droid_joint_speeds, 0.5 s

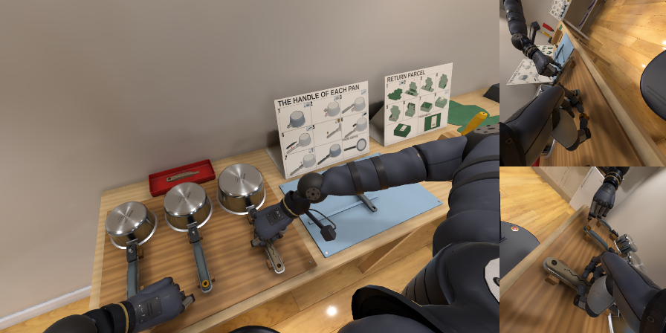R joints 82 68 -118 124 94 -30 -48, 347 -179 823, 6 3 -100, 1 100 3, 7, tips 18 31 107, 18 61 109, 7 44 68, -10 40 60, -21 40 54. L joints 7 53 -49 139 43 -53 -32, 295 88 821, 31 -6 -95, 1 100 -6, 5, tips 17 -32 107, 18 -60 108, 7 -45 63, -10 -43 56, -22 -42 51. Torso joints 690. Base. Head -23 46. Camera 124 -32 1403, 64 -27 -72, -39 -92 0

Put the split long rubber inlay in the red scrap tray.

[0.02, -0.02, 0.06, -0.06, 0.27, -0.14, -0.10, 1.00, 0.000, 0.000, 0.000, 0.000, 0.000, 0.000, 0.000, 0.000, -0.007, -0.002, 0.003, -0.005, -0.001, 0.002, -0.004, 0.00, 0.00, 0.00, 0.00, 0.00, 0.00, 0.00, 1.00, 0.000, 0.000, 0.000, 0.000, 0.000, 0.000, 0.000, 0.000, 0.000, 0.000, 0.000, 0.000, 0.000, 0.000, 0.000, 0.000, 0.000, 0.000, 0.000, 0.00, 0.00]
